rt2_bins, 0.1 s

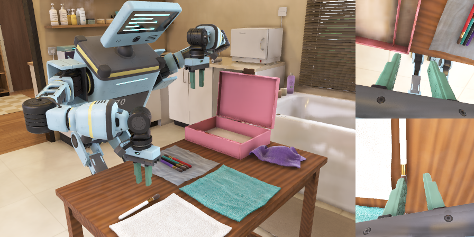R 565 -265 795, 0 0 -100, -96 -27 0, 27. L 387 199 1011, -1 0 -100, -2 -100 0, 44. Base. Camera 1265 -785 1287, -68 66 -31, 70 71 -3

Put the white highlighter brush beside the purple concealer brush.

0 132 120 124 129 127 117 191 128 128 128 128 128 128 153 128 128 128
